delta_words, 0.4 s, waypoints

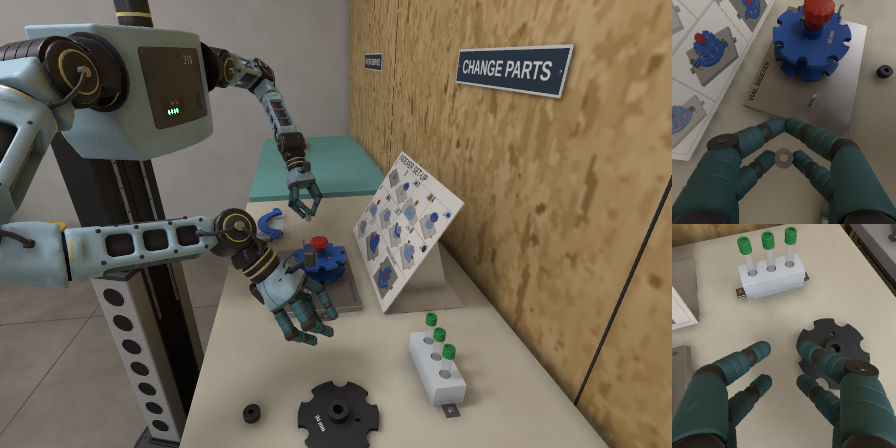R -32 418 460, 63 77 -11, -17 0 -98, 24, tips 19 -20 131, 19 20 131, -19 20 131, -19 -20 131. L -86 414 941, 25 80 -55, -90 -1 -43, 0, tips 19 7 130, 19 -6 130, -19 -15 131, -19 15 131. Base. Camera 1378, -1 44 90, 100 1 0

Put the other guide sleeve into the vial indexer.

R right 0 close 1m500499500r500499500 L left 9 up 3 near 101 tipnear 1 cw 8t500498499i500503499m500504498r500496499 B500500500
